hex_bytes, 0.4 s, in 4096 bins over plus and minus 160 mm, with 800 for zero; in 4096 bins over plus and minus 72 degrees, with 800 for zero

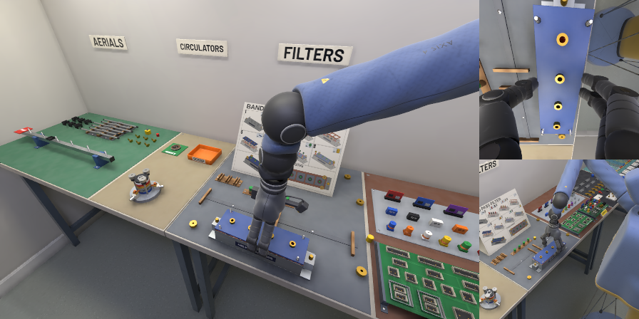R 71 506 369, -3 100 1, -44 0 -90, 75, tips 0 -49 176, 15 48 178, -15 49 178. Camera 577, 0 57 82, 100 0 0

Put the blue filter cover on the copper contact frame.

8008008008008008006C78007A3802800868802800869803
